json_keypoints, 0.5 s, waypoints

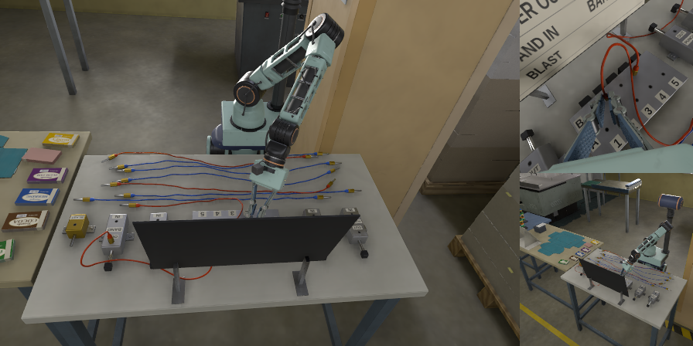R 566 -33 1010, 49 -30 -82, -49 -87 3, 11. Base. Camera 1203 -153 1809, -72 14 -68, 11 99 9
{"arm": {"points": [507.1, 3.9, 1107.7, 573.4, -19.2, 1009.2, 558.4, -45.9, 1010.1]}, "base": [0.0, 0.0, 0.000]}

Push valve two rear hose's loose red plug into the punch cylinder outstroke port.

{"arm": {"points": [507.0, 3.9, 1107.7, 576.5, -13.4, 1009.0, 555.2, -51.6, 1010.4]}, "base": [0.1, 0.1, 0.000]}
